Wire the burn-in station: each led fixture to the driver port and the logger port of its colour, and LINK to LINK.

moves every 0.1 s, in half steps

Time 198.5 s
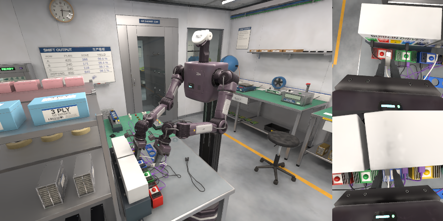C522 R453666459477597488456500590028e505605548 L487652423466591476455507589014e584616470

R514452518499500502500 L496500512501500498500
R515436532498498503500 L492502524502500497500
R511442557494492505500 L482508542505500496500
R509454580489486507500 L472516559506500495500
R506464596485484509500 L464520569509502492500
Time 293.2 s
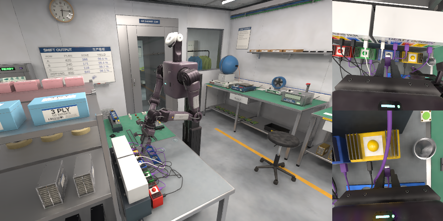C522 R455695510476596488456500590016e476619604 L463652470464591479455502589016e557624528

hold
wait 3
R500498504
hold
hold
hold
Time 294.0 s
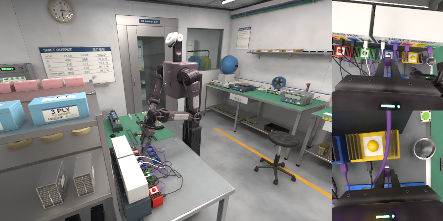C522 R455694510476596488456500590016e476620604 L463652470464591479455502589016e557624528

R493500501
R482500500
R481498497
R485498495
R481498493
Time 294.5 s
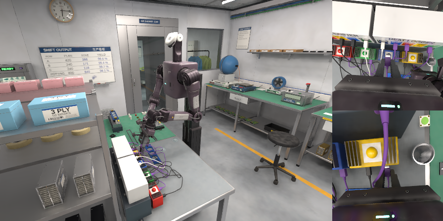C522 R451694509476596488456500590016e475619602 L463652470464591479455502589016e557624528

R478500491499500502500
R474500489498500504500
R471500490
R473500491497502505500
hold
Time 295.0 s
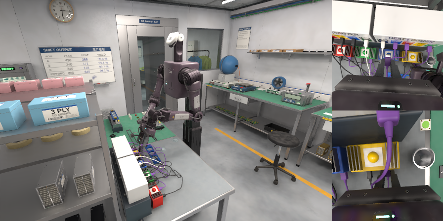C522 R449694508476597489456499590016e474618599 L464651471464591479455502589016e557624528

R473500491
hold
R475500492
R480500495496500503500
R487500498
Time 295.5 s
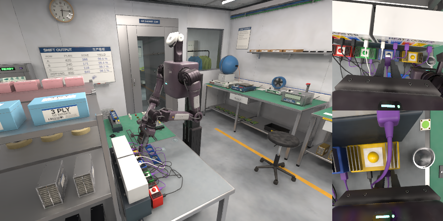C522 R449694508477597489456499590016e475618599 L464651470464591479455502589016e557624528

R496500503496502503500
R502500505499502502500
R504498506500500500500
hold
hold
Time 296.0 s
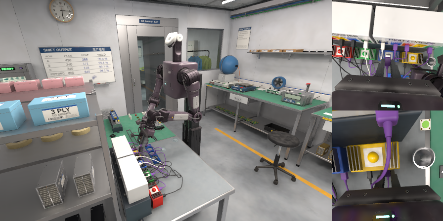C522 R449694508477597488456500590016e475619601 L463652470464591480455502589016e557624528

R502500505500502500514
hold
hold
hold
hold
